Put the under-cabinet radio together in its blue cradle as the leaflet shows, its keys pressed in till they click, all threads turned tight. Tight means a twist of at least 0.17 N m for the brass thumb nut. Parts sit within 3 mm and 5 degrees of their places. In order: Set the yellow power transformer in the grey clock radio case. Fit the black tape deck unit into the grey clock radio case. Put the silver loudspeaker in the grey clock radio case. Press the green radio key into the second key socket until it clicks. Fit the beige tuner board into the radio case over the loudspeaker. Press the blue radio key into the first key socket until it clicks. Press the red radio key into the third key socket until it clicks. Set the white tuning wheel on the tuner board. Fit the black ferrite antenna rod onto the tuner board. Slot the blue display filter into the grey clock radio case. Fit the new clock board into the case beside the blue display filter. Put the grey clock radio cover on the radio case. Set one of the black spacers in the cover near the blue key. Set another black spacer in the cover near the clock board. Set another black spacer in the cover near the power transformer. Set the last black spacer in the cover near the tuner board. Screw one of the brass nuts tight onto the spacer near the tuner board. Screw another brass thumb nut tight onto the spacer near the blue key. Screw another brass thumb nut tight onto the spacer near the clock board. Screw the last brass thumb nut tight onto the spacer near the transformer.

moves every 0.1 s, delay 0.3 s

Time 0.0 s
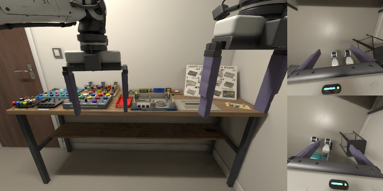C521 R545531314500600500599500515128e599488267 L465544338500600500599500515128e430492274 E491521

hold
R500498500 L500498500
R500492500e500492500 L500492500e500492500
R500485500e500484500 L500485500e500483500
R500479500e500479500 L500479500e500479500
R500474500e498478500 L500474500e502479500
R500475500e498478500 L501475500e502480500
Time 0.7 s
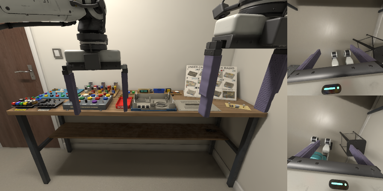C521 R545531314500600500599500515128e599488267 L465544338500600500599500515128e430492273 E491521

R500479500e500480500 L501479500e500480500
R500480500e500480500 L500481500e500480500
R500481500e500480500 L499481500e499480500
R500480500e500480500 L500480500e500480500
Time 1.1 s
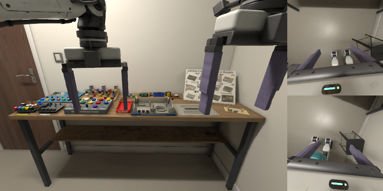C521 R545529314500600500599500515128e598488267 L465542338500600500599500515128e431492274 E491521

R500480500e500480500 L500480500e500480500
R500482500e501481500 L500481500e499480500
R500486500e502481500 L500485500e497480500
R500492500e502487500 L500492500e497486500
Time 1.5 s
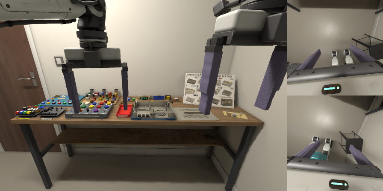C521 R545529314500600500599500515128e598488267 L465542338500600500599500515128e431492274 E491521

hold
hold
hold
hold
